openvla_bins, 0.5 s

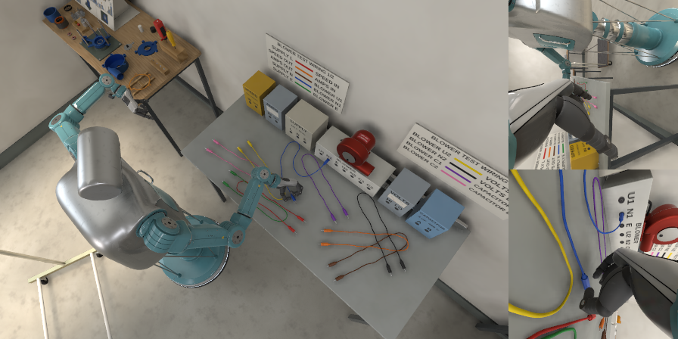R 185 134 1399, 34 84 43, 90 -42 9, 13, tips 18 27 107, 17 66 108, 6 43 74. L -535 -305 1538, 68 8 73, -36 -83 42, 72, tips 15 12 123, 15 -105 124, 6 -44 74. Base. Camera 1358, -11 -41 -91

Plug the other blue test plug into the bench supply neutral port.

129 132 138 128 128 128 27 127 131 128 128 126 128 128 128 128 128 128 128 128 128 128 191 128 128 128 128 128 128 128 128 128 128 128 128
